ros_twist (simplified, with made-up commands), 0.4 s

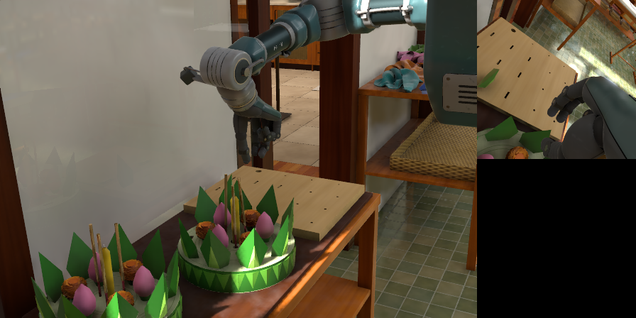R 473 -46 210, 2 0 -100, -7 -100 0, 28, tips 15 25 124, 24 68 125, 7 68 125, -10 40 66, -22 39 60. Base. Camera -67 937 601, 47 -81 -34, -87 -49 -4

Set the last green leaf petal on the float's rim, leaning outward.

twist: {linear: {x: 0.121, y: -0.104, z: -0.027}, angular: {x: 0.18, y: -0.06, z: -1.54}}
gripper: {position: 0.029}
thumb: {thumb_x: 0.000, thumb_y: 0.000, thumb_z: 0.000}
index: {index_x: 0.000, index_y: 0.000, index_z: 0.000}
middle: {middle_x: 0.000, middle_y: 0.000, middle_z: 0.000}
ring: {ring_x: 0.000, ring_y: 0.000, ring_z: 0.000}
little: {little_x: 0.000, little_y: 0.000, little_z: 0.000}
cmd_vel: {linear: {x: 0.000, y: 0.000}, angular: {z: 0.000}}
